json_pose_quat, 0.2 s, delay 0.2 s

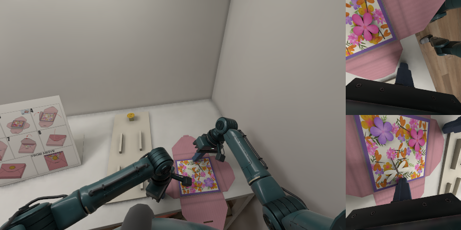R 485 -180 19, 2 46 -89, -14 88 45, 0. L 363 -18 12, -4 3 -100, -80 60 5, 0. Base. Head -10 42. Camera 109 -14 629, 73 -13 -67, -17 -98 0
{"right": {"position": [0.485, -0.180, 0.019], "rotation": [0.027, -0.066, 0.969, 0.235], "gripper": 0.000}, "left": {"position": [0.363, -0.018, 0.012], "rotation": [0.011, 0.445, -0.895, -0.020], "gripper": 0.000}, "base": [0.000, 0.000, 0.000], "head": [-0.175, 0.734]}

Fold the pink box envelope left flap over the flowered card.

{"right": {"position": [0.483, -0.180, 0.011], "rotation": [0.025, -0.066, 0.970, 0.233]}, "left": {"position": [0.370, -0.022, 0.012], "rotation": [0.012, 0.443, -0.896, -0.020]}, "head": [-0.173, 0.732]}
